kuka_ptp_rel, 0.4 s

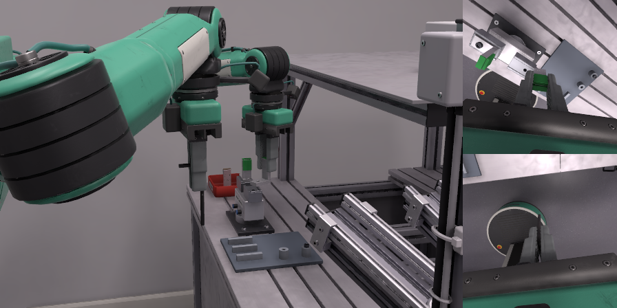R joints 108 63 -90 128 -74 98 -116, 431 -274 231, 0 -1 -100, 3 -100 1, 5. L joints 87 21 -81 85 86 -98 86, 639 57 152, 0 0 -100, 39 -92 0, 20. Torso joints 556. Base. Camera 289 -1053 473, 23 94 -25, 97 -24 -1

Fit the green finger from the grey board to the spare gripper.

R: PTP_REL {A1 0.29, A2 -0.06, A3 0.18, A4 -0.17, A5 0.37, A6 0.28, A7 -0.03}
R: GRIP(0.0)
L: PTP_REL {A1 0.10, A2 4.79, A3 0.70, A4 5.20, A5 1.12, A6 -0.87, A7 44.09}
L: GRIP(0.0)
SET_torso({t1 -3.1})
